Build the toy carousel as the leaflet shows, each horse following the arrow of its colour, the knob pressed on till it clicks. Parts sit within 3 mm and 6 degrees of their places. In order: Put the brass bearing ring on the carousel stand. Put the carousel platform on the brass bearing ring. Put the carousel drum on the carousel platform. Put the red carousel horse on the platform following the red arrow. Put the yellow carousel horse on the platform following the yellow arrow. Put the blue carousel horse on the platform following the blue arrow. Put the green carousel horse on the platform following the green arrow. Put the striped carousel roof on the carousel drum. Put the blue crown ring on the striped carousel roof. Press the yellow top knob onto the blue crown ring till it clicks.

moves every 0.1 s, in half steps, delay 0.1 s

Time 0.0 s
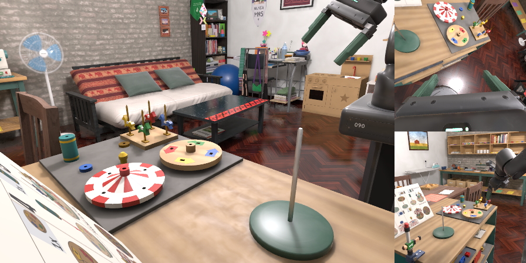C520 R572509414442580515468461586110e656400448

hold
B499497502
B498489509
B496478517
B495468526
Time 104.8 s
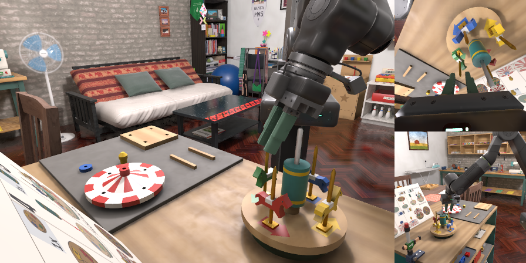C520 R528545356460591496509499400024e578430419

R441478522482522481500
R411504530473536470500
R392522535471542464500
R385524539471544461500
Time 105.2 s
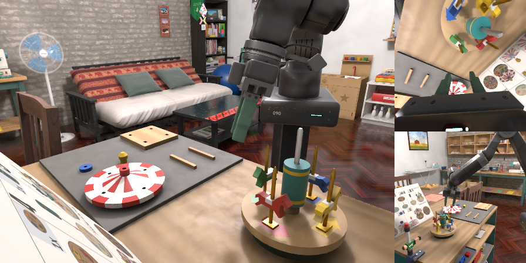C520 R513543360474596488487485402044e569427425

R383524540472548459500
R383522540475548456500
R385522539479546455500
R388522539482546453500
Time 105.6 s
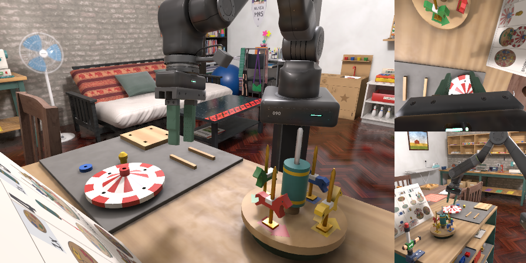C520 R487548369498597474448477418044e547432430

R392520538485544453500
R398518536489538455500
R417518528493532462500
R439520520493524472500
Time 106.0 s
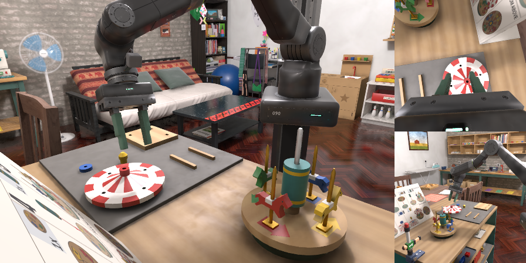C520 R461554377523589461419496442044e519452436

R468520511496514485500
R490518503
R502510499
hold
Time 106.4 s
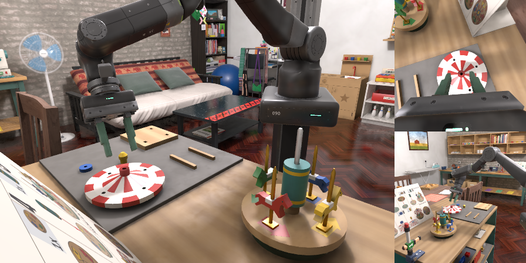C520 R457557378527587458415501447044e514458437

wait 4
R503498500
hold
hold
R504498502
hold
R503500500
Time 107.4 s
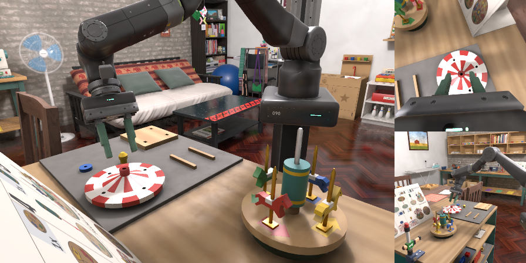C520 R457558378526587458415501447044e514458437

R505512496
R507526492
R505530491497500500500
R505528491
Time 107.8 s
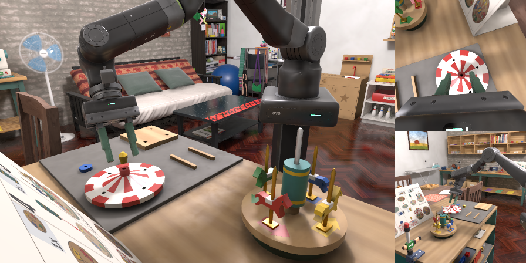C520 R458561377527587458415501447044e514460436

R506524495
R505518496
R504508499
hold
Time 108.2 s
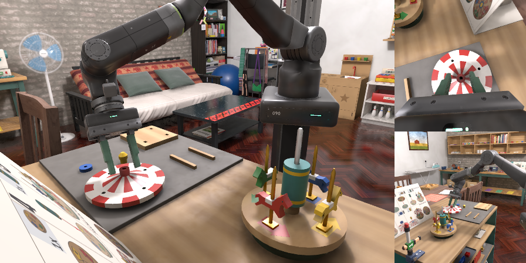C520 R458567375527586457415500447044e513463434

hold
R501498502500500500470
hold
hold
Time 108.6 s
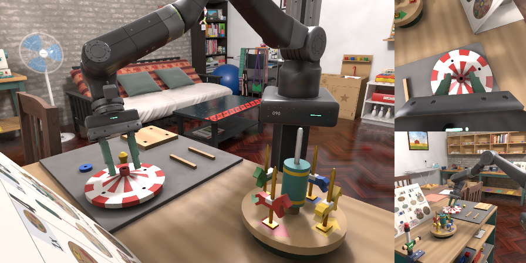C520 R459567375527586457415500447044e513463434

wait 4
R503498500500500500492
hold
hold
R503488500
R503476500
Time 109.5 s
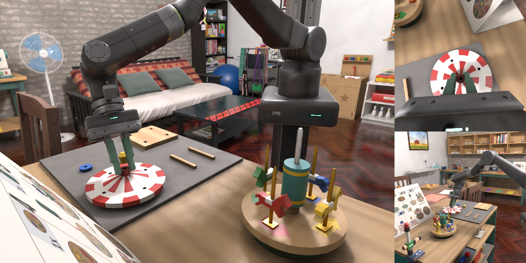C520 R459567375527586457415500447020e513464434

R506462501
R512452498
R528446490500504500500
R547444482500508500500
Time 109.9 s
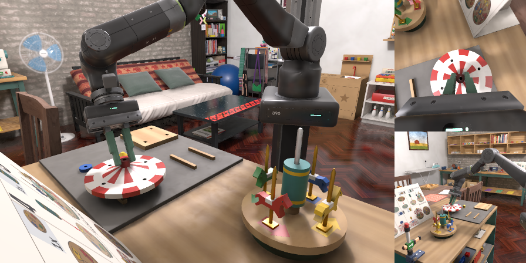C520 R459560375527586457415500447020e515459435

R568440473500510500500
R582434468500512500500
R592430464500512500500
R598428462500512500500
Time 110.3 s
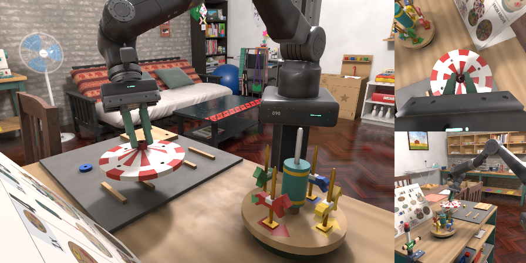C520 R473548369523586455411500454020e526444435

R600428461500514500500
R598428462500514500500
R596428464500514500500
R594430463500514500500
